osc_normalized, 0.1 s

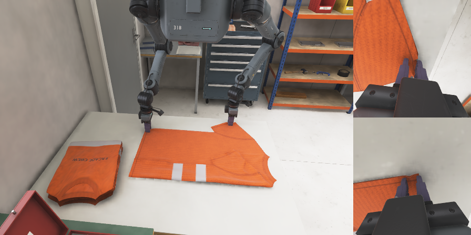R 134 -244 14, 1 0 -100, -100 -4 -1, 22. L 3 244 15, 0 0 -100, -100 -4 0, 18. Base. Camera 1178 82 869, -80 -12 -58, -14 99 0

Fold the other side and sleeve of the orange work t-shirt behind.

[0.005, -0.003, -0.001, 0.000, 0.000, 0.000, 0.72, 0.009, 0.001, 0.000, 0.007, -0.008, 0.001, 0.67, 0.000, 0.000, 0.000]
